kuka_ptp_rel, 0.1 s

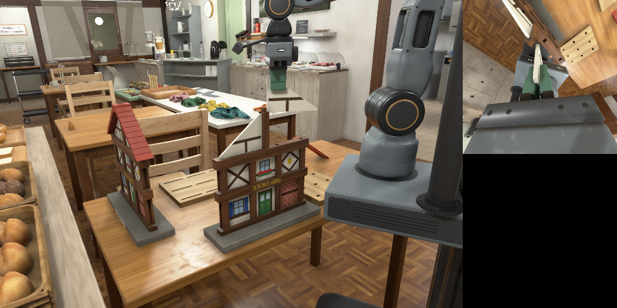R joints -25 -14 118 0 75 -4, 328 125 405, 0 0 -100, 48 -88 0, 5. Torso joints 515. Base. Camera 25 930 521, 46 -82 -33, -88 -47 -4

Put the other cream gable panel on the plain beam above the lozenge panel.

PTP_REL {A1 0.15, A2 0.02, A3 0.17, A4 0.00, A5 -0.21, A6 -3.88}
GRIP(0.4)
